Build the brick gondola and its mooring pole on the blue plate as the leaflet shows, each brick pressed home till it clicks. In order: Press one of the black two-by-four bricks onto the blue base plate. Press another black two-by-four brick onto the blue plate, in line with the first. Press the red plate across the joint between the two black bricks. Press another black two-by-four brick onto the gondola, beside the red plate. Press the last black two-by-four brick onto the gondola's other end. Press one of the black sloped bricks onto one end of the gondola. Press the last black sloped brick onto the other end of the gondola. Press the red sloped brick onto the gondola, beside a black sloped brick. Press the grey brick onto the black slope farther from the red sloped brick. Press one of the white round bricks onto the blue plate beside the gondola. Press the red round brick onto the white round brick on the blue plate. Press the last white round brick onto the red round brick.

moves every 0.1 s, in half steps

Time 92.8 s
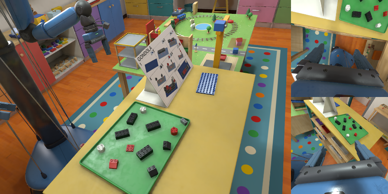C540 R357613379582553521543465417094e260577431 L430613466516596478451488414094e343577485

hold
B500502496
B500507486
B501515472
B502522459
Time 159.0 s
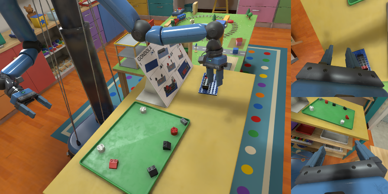C540 R363641407576553463480465409094e321604509 L561639427507597478448522583041e482584467

L477484420499534484500
L471486421498534483500
L466490422498532483500
L456492422498532486500
L447494423500534490500
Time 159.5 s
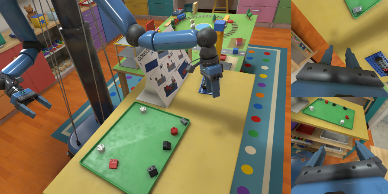C540 R363641407576553463480465409094e321604509 L552635403514596474484528595041e476586460

L446498425502536491500
L448498429502536491500
L445500434503534492500
L444500438506534495500
L440502443508536493500
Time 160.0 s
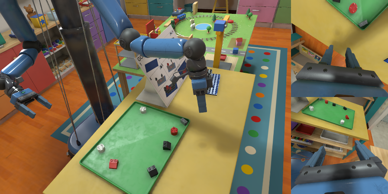C540 R363641407576553463480465409094e321604509 L536635383512596473519524595041e470586452

L439502445506536492500
L436506445506534492500
L435506444506534492500
L432508444504536491500
L431508446504536491500
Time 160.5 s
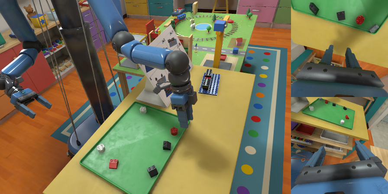C540 R363641407576553463480465409094e321604509 L518636367511596475552516584041e463586445

L428510446506534492500
L429510445506534492500
L427514443504536491500
L426514445503536492500
L428516446503534492500
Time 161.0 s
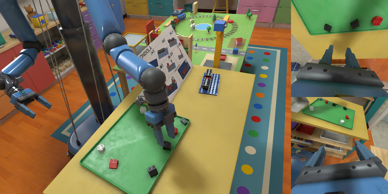C540 R363641407576553463480465409094e321604509 L498640352511596476578507562041e455584437

L431520449504534491500
L443522460505528494500
L460520473502520497500
L480522487501510498500
L495520496
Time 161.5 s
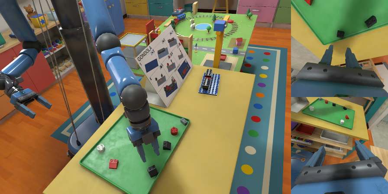C540 R363641407576553463480465409094e321604509 L485646342511597477590500543041e451580430

L500512500
hold
hold
hold
R500510500e500512500 L502510501e499512502
